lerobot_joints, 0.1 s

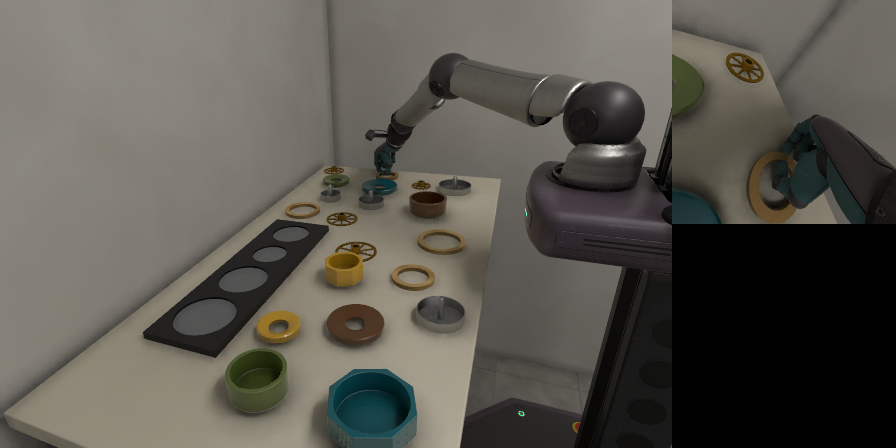R joints 37 83 -30 39 46 27 -19, 599 -543 -3, 0 0 -100, 67 -74 0, 1, tips 18 34 106, 19 56 107, 6 44 72, -10 40 64, -21 40 58. Torso joints 728. Base. Camera 191 835 490, 36 -83 -42, -93 -38 -5
{"j1.pos": 36.6, "j2.pos": 83.3, "j3.pos": -29.6, "j4.pos": 39.0, "j5.pos": 45.9, "j6.pos": 27.1, "j7.pos": -18.6, "grip.pos": 1, "thumb_x.pos": 18.0, "thumb_y.pos": 34.0, "thumb_z.pos": 106.0, "index_x.pos": 19.0, "index_y.pos": 56.5, "index_z.pos": 107.5, "middle_x.pos": 6.4, "middle_y.pos": 43.7, "middle_z.pos": 72.0, "ring_x.pos": -9.8, "ring_y.pos": 40.4, "ring_z.pos": 64.0, "little_x.pos": -21.1, "little_y.pos": 39.5, "little_z.pos": 57.6, "t1.pos": 728.2, "forward.pos": 0.0, "left.pos": 0.0, "turn_left.pos": 0.0}

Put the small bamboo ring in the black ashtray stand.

{"j1.pos": 36.5, "j2.pos": 83.0, "j3.pos": -29.6, "j4.pos": 39.2, "j5.pos": 45.9, "j6.pos": 27.2, "j7.pos": -18.7, "grip.pos": 0, "thumb_x.pos": 18.4, "thumb_y.pos": 37.5, "thumb_z.pos": 104.0, "index_x.pos": 19.6, "index_y.pos": 52.7, "index_z.pos": 105.8, "middle_x.pos": 6.4, "middle_y.pos": 43.7, "middle_z.pos": 69.0, "ring_x.pos": -9.8, "ring_y.pos": 40.4, "ring_z.pos": 61.0, "little_x.pos": -21.0, "little_y.pos": 39.5, "little_z.pos": 55.8, "t1.pos": 728.3, "forward.pos": 0.0, "left.pos": -0.1, "turn_left.pos": 0.0}
